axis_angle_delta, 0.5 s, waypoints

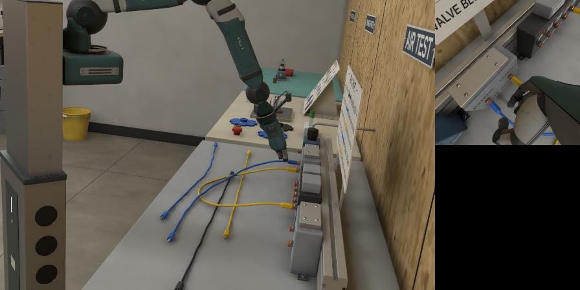R 659 -247 92, 71 30 -64, -29 -70 -65, 13, tips 17 27 107, 17 67 108, 6 43 74. Base. Camera -502 -1451 582, 57 77 -28, 82 -57 9

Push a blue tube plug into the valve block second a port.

position: -3.2 2.8 3.7; rotation: -0.66 -0.27 0.70 33.1; gripper: 1.4; thumb: 0.0 0.0 0.0; index: 0.0 0.0 0.0; middle: 0.0 0.0 0.0
base: 0.0 0.0 0.0
